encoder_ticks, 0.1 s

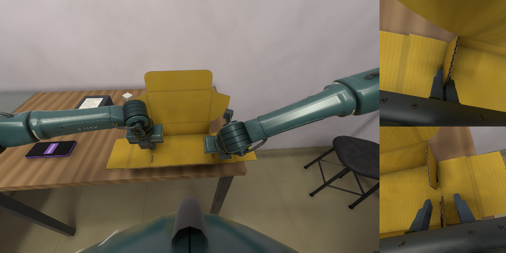R joints 103 28 -126 121 -132 62 -77, 453 -94 40, 53 5 -85, 10 -100 0, 44. L joints 78 39 -94 107 -117 77 -106, 477 144 18, 26 1 -97, 5 -100 0, 2. Torso joints 344. Base. Head 0 44. Camera 110 0 476, 72 0 -69, 0 -100 0
3223,2367,618,3423,551,2749,1176,44,2935,2497,982,3262,717,2927,842,2,344,0,0,2048,2048,2549

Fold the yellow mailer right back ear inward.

3198,2346,601,3377,532,2720,1179,44,2926,2493,977,3248,721,2920,834,0,345,0,0,2048,2048,2549
